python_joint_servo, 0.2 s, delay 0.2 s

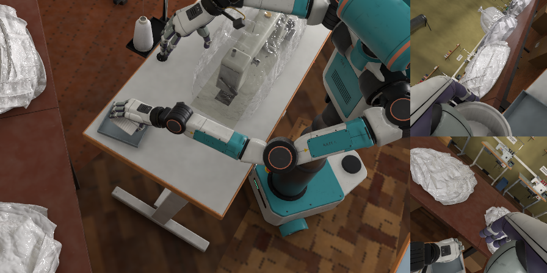R joints 89 29 -42 100 55 -116 47, 560 -131 428, 0 0 -100, 100 0 0, 93, tips 15 -10 122, 21 103 119, 4 105 123, -13 105 119, -28 102 98. L joints 64 -2 -63 49 35 -26 3, 729 -157 83, 45 -16 -88, -60 67 -43, 82, tips 15 3 123, 21 -97 121, 3 -92 123, -13 -90 119, -28 -91 103. Torso joints 380. Camera 857 574 1340, -25 -42 -87, -94 31 12
right.servo_j([1.558, 0.502, -0.735, 1.740, 0.956, -2.018, 0.823])
right.gripper.move(0.093)
right.move_thumb(0.015, -0.010, 0.122)
right.move_index(0.021, 0.103, 0.119)
right.move_middle(0.004, 0.105, 0.123)
right.move_ring(-0.013, 0.105, 0.119)
right.move_little(-0.028, 0.102, 0.098)
left.servo_j([1.116, -0.033, -1.096, 0.851, 0.613, -0.453, 0.059])
left.gripper.move(0.082)
left.move_thumb(0.015, 0.003, 0.123)
left.move_index(0.021, -0.097, 0.121)
left.move_middle(0.003, -0.092, 0.123)
left.move_ring(-0.013, -0.090, 0.119)
left.move_little(-0.028, -0.091, 0.103)
torso.move(0.380)

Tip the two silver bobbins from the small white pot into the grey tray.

right.servo_j([1.558, 0.501, -0.735, 1.742, 0.957, -2.019, 0.825])
left.servo_j([1.180, -0.035, -1.299, 0.830, 0.496, -0.381, 0.164])
left.gripper.move(0.067)
left.move_thumb(0.013, -0.026, 0.123)
left.move_index(0.020, -0.086, 0.123)
left.move_middle(0.004, -0.078, 0.122)
left.move_ring(-0.013, -0.087, 0.120)
